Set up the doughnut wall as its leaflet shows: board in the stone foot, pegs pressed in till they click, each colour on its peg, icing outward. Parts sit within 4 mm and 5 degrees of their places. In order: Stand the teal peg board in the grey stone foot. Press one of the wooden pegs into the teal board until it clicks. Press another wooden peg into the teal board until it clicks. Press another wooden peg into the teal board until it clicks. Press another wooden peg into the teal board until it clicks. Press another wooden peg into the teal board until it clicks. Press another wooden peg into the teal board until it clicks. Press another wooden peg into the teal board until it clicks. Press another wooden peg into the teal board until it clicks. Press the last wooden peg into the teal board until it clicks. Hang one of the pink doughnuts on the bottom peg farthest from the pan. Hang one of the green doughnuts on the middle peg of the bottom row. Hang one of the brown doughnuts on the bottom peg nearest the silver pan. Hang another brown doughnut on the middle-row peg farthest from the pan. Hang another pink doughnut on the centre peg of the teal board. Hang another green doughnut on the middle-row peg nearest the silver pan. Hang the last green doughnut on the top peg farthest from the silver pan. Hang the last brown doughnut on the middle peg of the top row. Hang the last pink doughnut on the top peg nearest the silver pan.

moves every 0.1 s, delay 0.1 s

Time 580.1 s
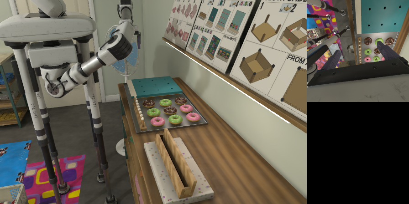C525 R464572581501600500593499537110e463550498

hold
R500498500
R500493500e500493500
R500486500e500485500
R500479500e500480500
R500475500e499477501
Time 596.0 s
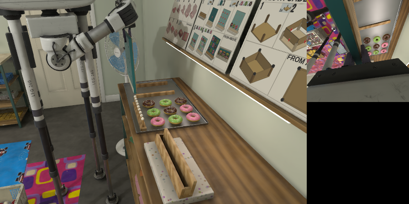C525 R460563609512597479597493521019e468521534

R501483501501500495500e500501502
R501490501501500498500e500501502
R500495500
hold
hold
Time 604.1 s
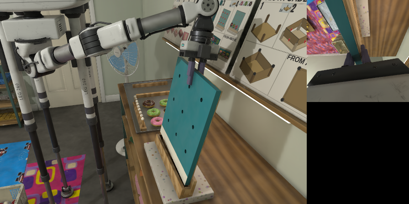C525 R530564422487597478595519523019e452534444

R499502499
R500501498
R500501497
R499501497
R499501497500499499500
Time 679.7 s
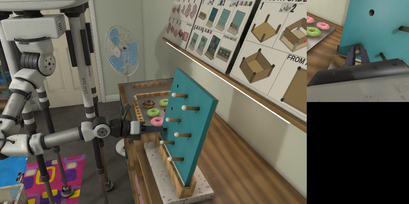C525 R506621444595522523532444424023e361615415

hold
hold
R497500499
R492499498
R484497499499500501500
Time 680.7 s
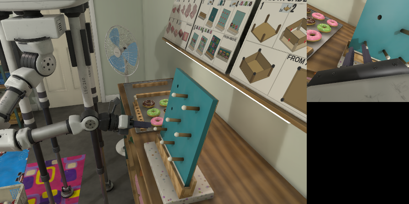C525 R492620450591531526540442429024e351610415

R487504543486487516500e533470475
R488505543485487517500e543469476
R488505542485487517500e553468479
R488505542486487517500e561466484
R489505541486488517500e568465490
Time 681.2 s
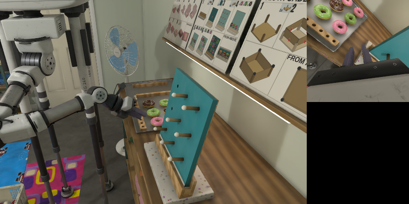C525 R486622473569565533572445458024e369595403

R489504541485488517500
R489505540485487517500
R489505540485487517500
R490504539485487516500
R490503539486487516500
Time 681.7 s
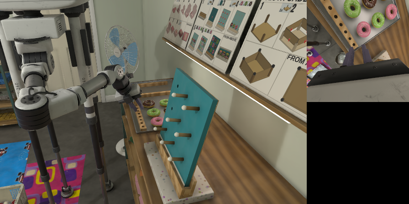C525 R480624498534592522594467493024e417573406

R489503539486488517500
R489503539486488516500
R490503542487489514500
R491503546490491512500
R492504552493494508500
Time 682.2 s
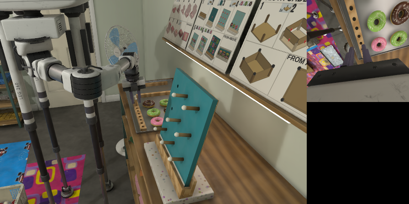C525 R476626518505600505598494516024e445564426

R492505557496497504500
R493508556e526508554
R493510553
R495510541
R497508527
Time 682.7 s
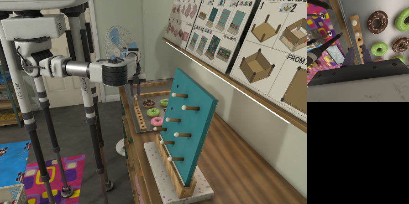C525 R473630549499600500598501520024e464566460

R499505513
hold
R500500501
hold
hold
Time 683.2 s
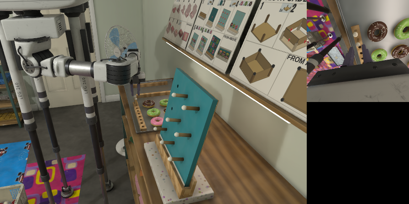C525 R473631553500600500598500520024e465567463

hold
hold
R500499499
hold
R500499500
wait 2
R500507500
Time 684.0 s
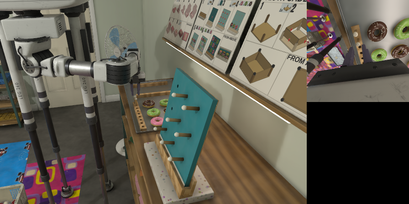C525 R473631553500600500598500520024e465567462

R500515500
R500521500
R500525500
R500523501
R500518500500500499476
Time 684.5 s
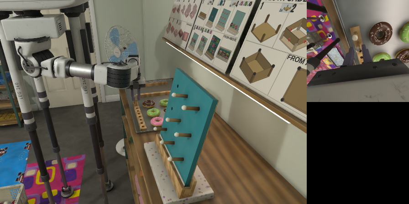C525 R473640553499600500598500520024e465571463

R500510500
hold
R500500500
hold
hold
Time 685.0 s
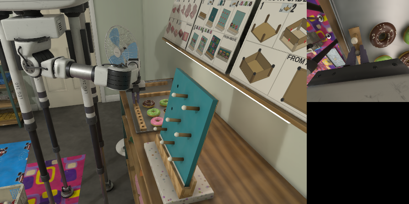C525 R473644553500600500598500520013e465573463

R500499500
R500494500
R500487499
R501477495
R503470488
R505469473
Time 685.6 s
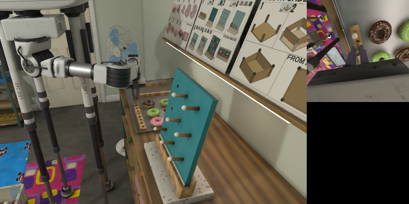C525 R473635550501600500598499520013e464568460

R507472457e487486460
R509475447e480489451
R510478443501501499500
R511482445504503496500
R511485449507506493500
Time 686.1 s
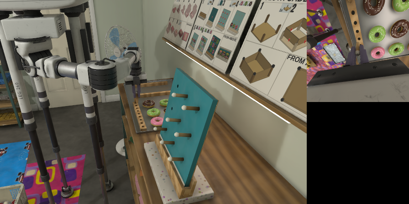C525 R477623526502600502598497519013e455562440

R512485454510509488500
R513486458513512485500
R513487461515513484500e440519451
R513487461515513483500e435526456
R513486460515513482500
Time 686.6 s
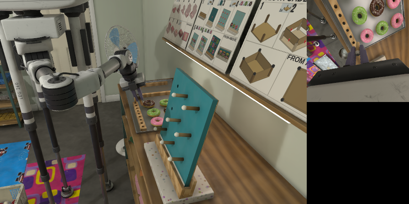C525 R483614499533592522594467493013e421568407

R513485460515513483500
R514485460515513483500
R514486459515513483500
R514486458515513483500
R514485457516513483500
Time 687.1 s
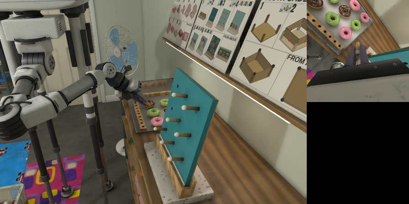C525 R489607479564570532577447464013e391582399

R514485457515513483500
R514486457515513483500
R516486456515513483500
R517486457514512484500
R519489462511510487500
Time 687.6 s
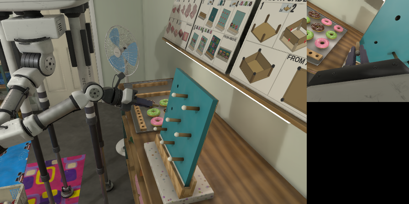C525 R496599455589537528546442433013e365604407

R520493469508507491500
R517497482504504495500
R511500493502502498500
R505501499
hold
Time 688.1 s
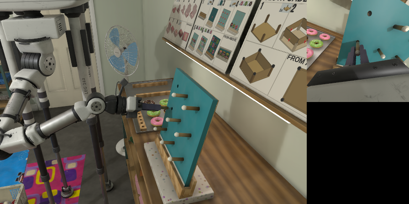C525 R504597443595523523532444423013e364613412

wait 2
R501500500
R502501501
R503501501
R504501501
R504501501
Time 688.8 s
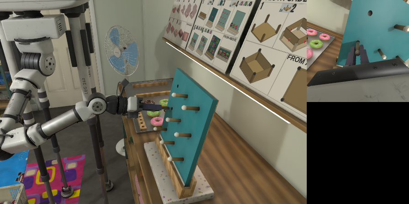C525 R505597444595523523532444423013e366613413

R504502501
R504502501
R504501502
R504501502
R505501501
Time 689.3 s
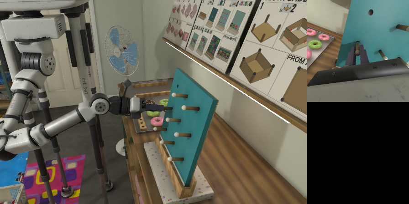C525 R507598444595523523532444423013e368614413

R505501501
R505501502
R505501502
R506502502
R506502502
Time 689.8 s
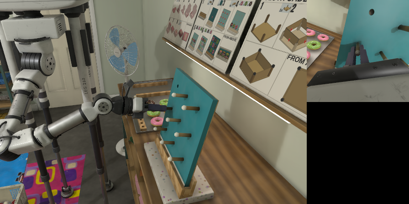C525 R510599445595523523532444424013e371615413

R506502502
R506502502
hold
hold
hold
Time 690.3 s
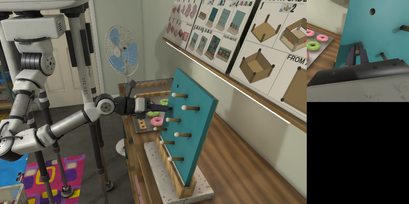C525 R511599445595523523532444423013e372615413

R500500500
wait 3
R501500500500500500514
R501500500500500500511
hold
R500500500
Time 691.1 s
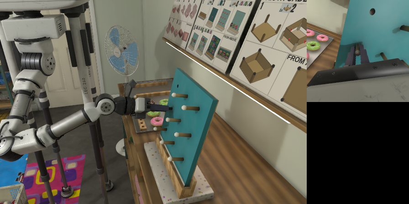C525 R511599445595523523532444423021e372615413

R498500500
R494499499
R488498498
R479497500499499501500
R473497506498498502500
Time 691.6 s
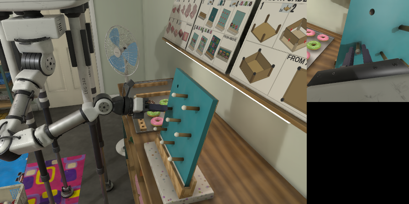C525 R509599445595523523532444423024e370615413

R471500518495496505500
R474506531492493510500
R479510541488490514500
R483512546486488516500
R485514547485487516500
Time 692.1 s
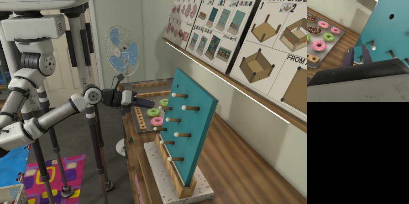C525 R494601460586542529550441437024e368604407

R485514546485487517500
R485513545485487517500
R486513545485487517500
R486514544485487517500
R486514543485487517500
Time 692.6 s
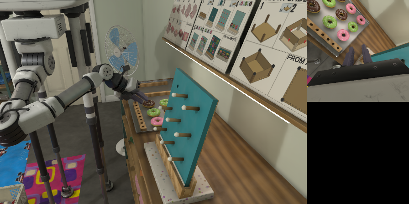C525 R488607483563571531578447465024e391587400

R486513543485487517500
R486512543485487517500
R486512543485487517500
R487513542485488517500
R487513542485488517500
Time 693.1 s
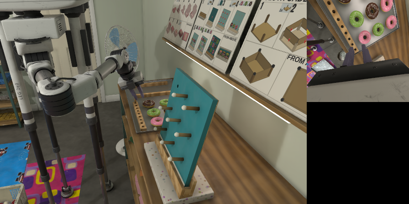C525 R481614507529594519596471498024e429568412

R487512544486488515500
R487512548489491512500
R488514552493494509500
R489516556497496505500
R489517557499498501500
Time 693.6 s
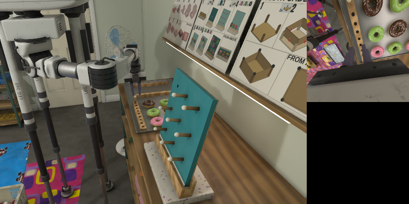C525 R475622536500600500598500520024e461563450

R490519554
R492519546e511514545
R495515533
R497510520
hold
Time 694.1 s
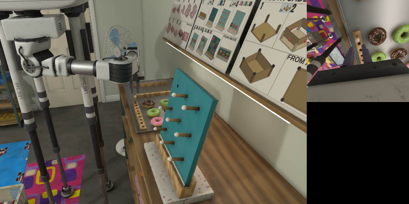C525 R471630559500600499598500521024e467567469

R500501502
R500500500500500500500
hold
R500502500
R500508501
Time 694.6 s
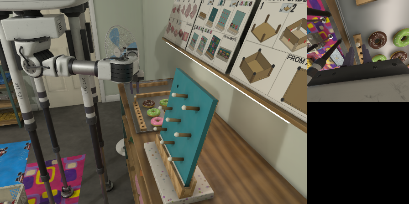C525 R471632561500600499598500521024e467568471

R500514501
R500521501
R500523500
R500520500
R500514500500500501476
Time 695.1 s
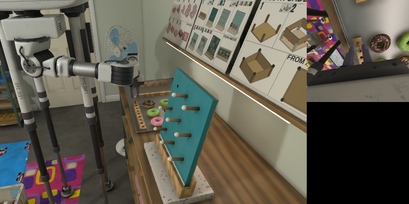C525 R471641561500600500598500521024e467573472

R500507500
hold
hold
hold
hold
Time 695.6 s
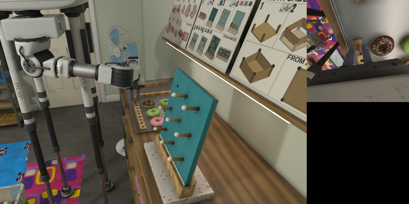C525 R471644561499600500598501521023e467574472

hold
hold
R500498500
R500492500
R501484499
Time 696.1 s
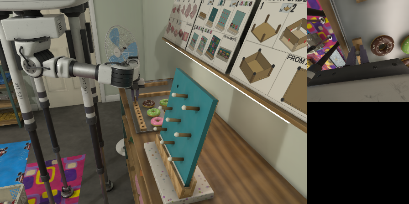C525 R471643561499600500598501521013e467574472

R502474497
R502466490
R505460479
R507459468500501500500
R509463458e489484459
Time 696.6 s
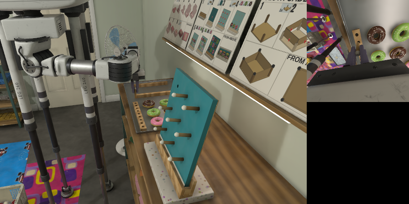C525 R472626555500600500598500520013e466566467

R511467451500500500500
R512470449501501499500
R513472450504503496500
R514477452508507491500
R514478454511510488500
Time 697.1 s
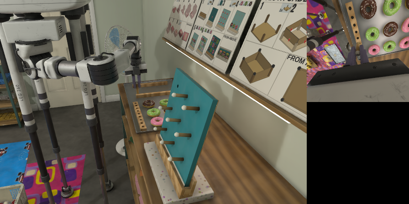C525 R479608526508599507599491514013e452558435

R514479457513511486500e456510445
R515480458514512484500
R516481458514513483500
R516481458514513483500
R516479457514512484500
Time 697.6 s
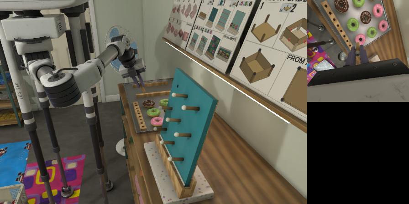C525 R486597502540588525592462487013e423566408

R516479457515512484500e441535474
R516480456515513483500e442540482
R516480455514513483500e444540488
R516480455514513483500e451540497
R517480455515513484500
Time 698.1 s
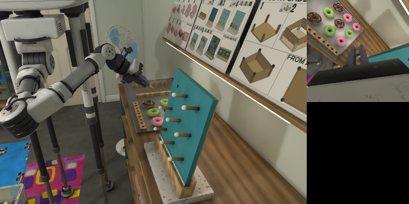C525 R494586477571562532569444455013e393586401

R517480454515512483500
R517481454514512483500
R519482453514512484500
R521484456512511486500
R522488463509508490500
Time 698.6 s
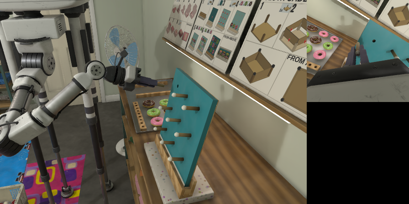C525 R502577454591532527542442430013e379603406

R520493474505505494500
R515497487502503497500
R509499496
hold
hold
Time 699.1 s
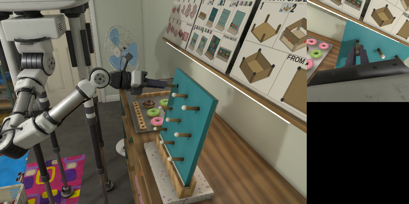C525 R510574445595523522532444424013e380608408

R500501501501500500500
hold
R500500500
R500500500
R502500501
R504501502
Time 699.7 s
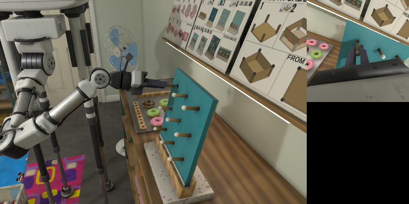C525 R510574445595523522532444423013e381609409

R505501503
R505501503
R505501502
R505501501
R505502501
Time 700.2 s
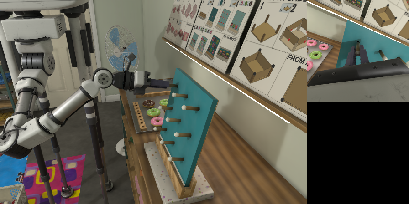C525 R512575446595523523532444423013e384608409

R505502502
R505501502
R505501502
R506502502
R506502502
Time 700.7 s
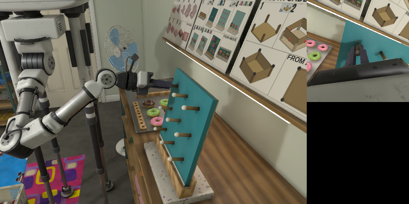C525 R515575447595523522532444423013e385609409

R506502502
R506502502
hold
hold
R503501501
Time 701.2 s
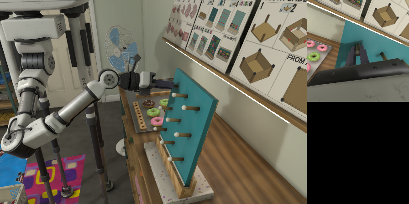C525 R516576447595523522531444423013e387609409

hold
R500500500
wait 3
R501500500500500500515
R501500500500500500511
hold
hold
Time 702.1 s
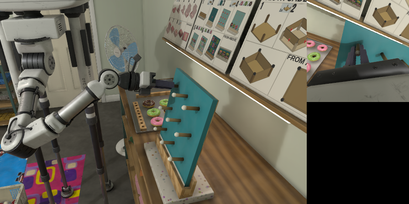C525 R516576447595523523532444423013e387608409

hold
hold
R499500500
R495500499
R488499498
R477497496499500501500
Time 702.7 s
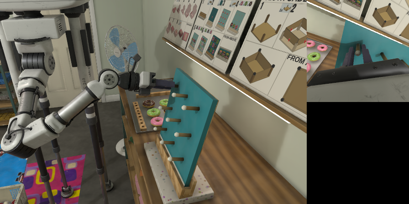C525 R515576447595523522532444423024e385609409

R468498497499500503540
R463506505498499508540
R464518517496499514540
R473530531494499520540
R484538543493498524540
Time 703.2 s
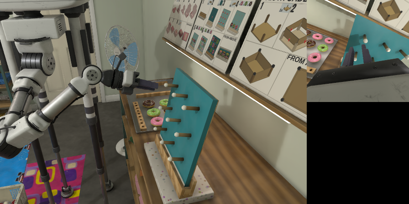C525 R499578450591534522538446425024e375607408

R494543548492498526540
R500544549492499526538
R504543548492499526500
R505543547492499526500
R506544545492499526500
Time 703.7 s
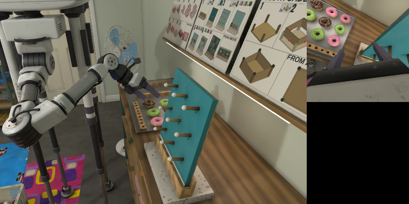C525 R497603477561577516564463433089e409588405

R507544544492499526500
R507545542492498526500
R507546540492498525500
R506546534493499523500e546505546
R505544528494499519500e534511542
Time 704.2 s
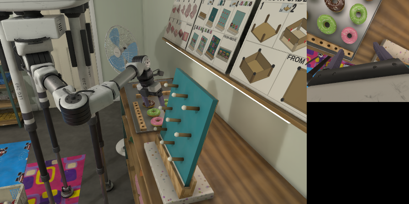C525 R502625498522597506577487437089e437583421

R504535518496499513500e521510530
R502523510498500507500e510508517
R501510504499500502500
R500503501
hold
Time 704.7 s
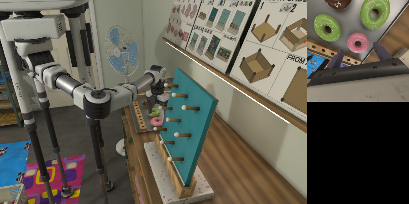C525 R504641507500600500579500438089e449587435

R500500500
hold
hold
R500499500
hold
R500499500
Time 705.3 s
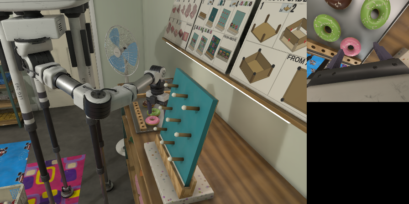C525 R504641507500600500579500438089e448587435

hold
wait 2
R496500501
R492500503
R489500504
R487500504
